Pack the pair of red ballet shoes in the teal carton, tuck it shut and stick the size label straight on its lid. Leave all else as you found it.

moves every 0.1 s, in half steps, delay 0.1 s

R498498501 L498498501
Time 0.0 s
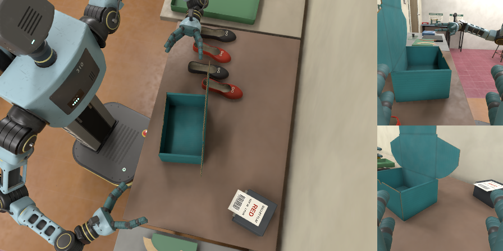C570 R444748275583507555556494417112t519434631i519566631m481566631r481434631e334758283 L484747416476507403403497524112t519566631i519434631m481434631r481566631e446688484

R497494499 L498494501
R497480499e500482500 L498480501e500480500
R497464499e500464500 L497464499e500464500
R498454501e501452502 L497454499e500454500
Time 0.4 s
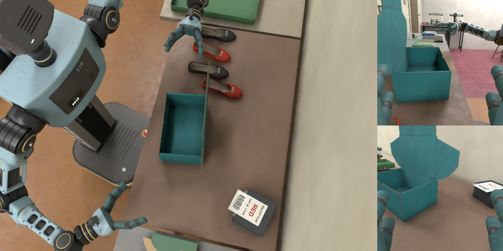C570 R444744274583507555556494417112t519434631i519566631m481566631r481434631e334756283 L484743416476507403403496524112t519566631i519434631m481434631r481566631e446685484

R498460501e501458502 L496460500e501460502
R498474501e501474502 L498474501e500474500
Re500488500
hold
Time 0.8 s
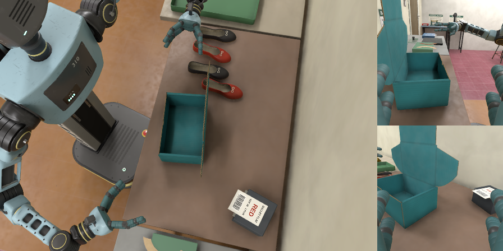C570 R444739275583507555556494417112t519434631i519566631m481566631r481434631e334750283 L484738416476507403403496524112t519566631i519434631m481434631r481566631e446680484

hold
hold
B500499503
B498494512
B495487528
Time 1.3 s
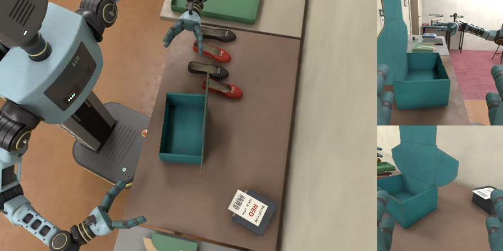C570 R445739275582508557557494418112t519434631i519566631m481566631r481434631e335750282 L483738417477507403403496523112t519566631i519434631m481434631r481566631e444680484

B492479544
B491473556
B490469563
B490468567
